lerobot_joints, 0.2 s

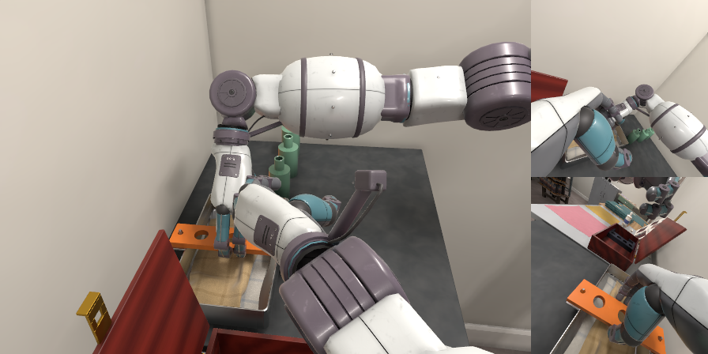R joints 70 10 -36 43 71 -86 -84, 839 -73 71, 2 -1 -100, -14 99 -1, 52, tips 21 20 153, 30 92 155, 6 92 155. L joints 58 47 -56 104 83 -25 51, 705 20 254, -9 -91 -41, -99 11 0, 61, tips 21 -17 153, 30 -99 155, 6 -99 155. Torso joints 539. Base. Camera 590 493 622, 27 -78 -57, -95 -30 -3
{"right_j1.pos": 70.1, "right_j2.pos": 10.3, "right_j3.pos": -35.8, "right_j4.pos": 42.7, "right_j5.pos": 70.6, "right_j6.pos": -86.4, "right_j7.pos": -84.4, "right_grip.pos": 43, "right_thumb_x.pos": 21.2, "right_thumb_y.pos": 20.0, "right_thumb_z.pos": 153.2, "right_index_x.pos": 30.1, "right_index_y.pos": 92.0, "right_index_z.pos": 154.9, "right_middle_x.pos": 5.8, "right_middle_y.pos": 92.2, "right_middle_z.pos": 154.8, "left_j1.pos": 57.6, "left_j2.pos": 46.9, "left_j3.pos": -56.3, "left_j4.pos": 103.5, "left_j5.pos": 83.2, "left_j6.pos": -25.0, "left_j7.pos": 50.6, "left_grip.pos": 51, "left_thumb_x.pos": 21.0, "left_thumb_y.pos": -17.4, "left_thumb_z.pos": 153.3, "left_index_x.pos": 30.1, "left_index_y.pos": -98.8, "left_index_z.pos": 154.7, "left_middle_x.pos": 5.7, "left_middle_y.pos": -99.2, "left_middle_z.pos": 154.6, "t1.pos": 539.0, "forward.pos": 0.0, "left.pos": 0.0, "turn_left.pos": 0.0}

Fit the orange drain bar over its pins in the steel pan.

{"right_j1.pos": 70.1, "right_j2.pos": 10.3, "right_j3.pos": -35.8, "right_j4.pos": 42.7, "right_j5.pos": 70.6, "right_j6.pos": -86.4, "right_j7.pos": -84.4, "right_grip.pos": 50, "right_thumb_x.pos": 21.2, "right_thumb_y.pos": 15.9, "right_thumb_z.pos": 153.2, "right_index_x.pos": 30.1, "right_index_y.pos": 97.2, "right_index_z.pos": 154.9, "right_middle_x.pos": 5.8, "right_middle_y.pos": 98.4, "right_middle_z.pos": 154.8, "left_j1.pos": 57.6, "left_j2.pos": 46.9, "left_j3.pos": -56.2, "left_j4.pos": 103.5, "left_j5.pos": 83.2, "left_j6.pos": -25.0, "left_j7.pos": 50.6, "left_grip.pos": 52, "left_thumb_x.pos": 21.1, "left_thumb_y.pos": -17.1, "left_thumb_z.pos": 153.3, "left_index_x.pos": 30.1, "left_index_y.pos": -99.1, "left_index_z.pos": 154.7, "left_middle_x.pos": 5.7, "left_middle_y.pos": -99.2, "left_middle_z.pos": 154.6, "t1.pos": 538.9, "forward.pos": -0.1, "left.pos": -0.1, "turn_left.pos": 0.0}
